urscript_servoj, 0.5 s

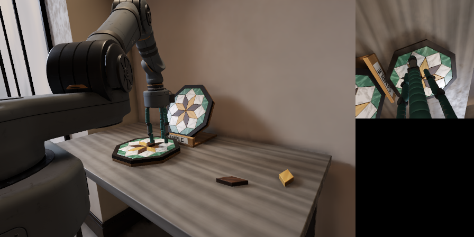R joints -3 -35 51 77 -17 61 81, 578 282 71, 1 0 -100, -87 -49 -1, 55. Torso joints 769. Base. Camera 70 -322 317, 70 68 -21, 69 -72 -6
servoj([-0.0485, -0.6026, 0.8857, 1.3408, -0.2882, 1.0589, 1.4217])
rq_move(145)
set_torso([0.769])
set_base([0.000, 0.000, 0.0000])

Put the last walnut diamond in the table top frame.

servoj([0.2148, -0.7321, 0.7314, 1.6411, -0.2326, 0.8911, 1.3425])
rq_move(143)
set_torso([0.768])
